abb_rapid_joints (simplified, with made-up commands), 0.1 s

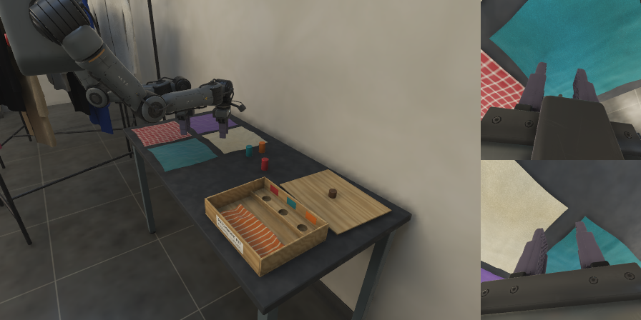R joints 30 -7 -9 63 -18 -94 -108, 580 -99 863, 0 1 -100, -67 -74 -1, 40. L joints 14 -3 -38 88 31 -102 -36, 446 24 864, 0 0 -100, -67 -74 0, 40. Torso joints 513. Base. Camera -23 -1171 1402, 48 74 -48, 84 -54 1
T_ROB_R: MoveAbsJ [29.9,-7.4,-9.4,62.9,-17.5,-93.7,-108.4], v10, fine, tool0;
T_ROB_R: g_MoveTo 40.5;
T_ROB_L: MoveAbsJ [14.2,-3.1,-37.9,87.6,31.3,-102.4,-35.5], v10, fine, tool0;
T_ROB_L: g_MoveTo 39.8;
Set_torso [513.0];
Set_base [0.0,0.0,0.0];

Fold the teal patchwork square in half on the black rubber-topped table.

T_ROB_R: MoveAbsJ [28.6,-7.4,-9.6,64.7,-17.1,-94.3,-107.3], v80, fine, tool0;
T_ROB_L: MoveAbsJ [13.5,-2.6,-37.6,88.4,30.7,-102.4,-36.7], v40, fine, tool0;
Set_base [0.1,-0.2,0.0];
